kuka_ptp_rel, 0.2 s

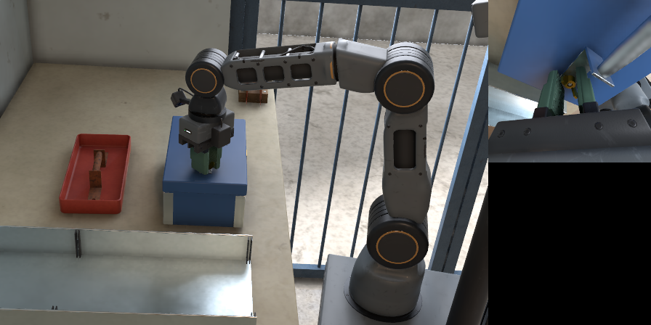R joints 1 2 102 0 77 31, 439 -8 942, -1 0 -100, -54 -84 0, 20. Torso joints 296. Base. Camera 212 1094 1648, 12 -84 -53, -98 -18 6

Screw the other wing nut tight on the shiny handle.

GRIP(25.8)
